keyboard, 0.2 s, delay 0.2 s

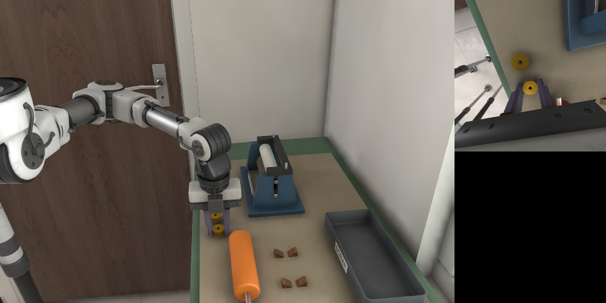R -49 554 651, 0 100 0, 100 0 5, 28. Base. Camera 583, -2 48 88, 100 5 0

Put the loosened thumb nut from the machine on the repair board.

> z18
